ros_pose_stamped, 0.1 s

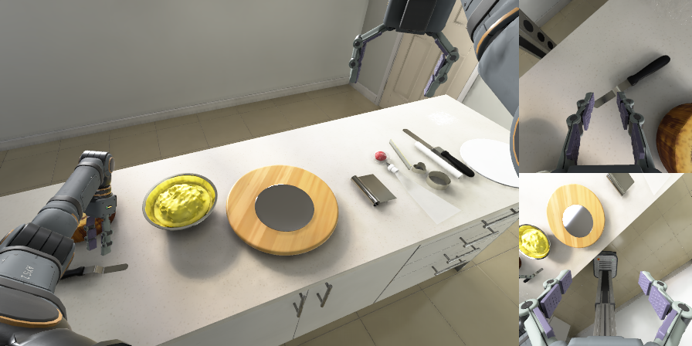R 608 13 1456, 0 0 -100, 0 -100 0, 106. L 302 600 1009, -53 -12 -84, -6 99 -10, 40. Camera 130 37 1676, 65 29 -71, 41 -91 0
right_pose: {position: {x: 0.6077, y: 0.0132, z: 1.4561}, orientation: {x: 1.000, y: 0.000, z: -0.001, w: 0.001}}
right_gripper: {position: 0.1059}
left_pose: {position: {x: 0.3015, y: 0.5996, z: 1.0089}, orientation: {x: 0.017, y: -0.959, z: 0.059, w: 0.278}}
left_gripper: {position: 0.0396}

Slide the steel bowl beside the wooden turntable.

right_pose: {position: {x: 0.6073, y: 0.0133, z: 1.4559}, orientation: {x: 1.000, y: 0.000, z: -0.001, w: 0.001}}
left_pose: {position: {x: 0.3191, y: 0.5857, z: 1.0110}, orientation: {x: 0.147, y: -0.949, z: 0.119, w: 0.251}}
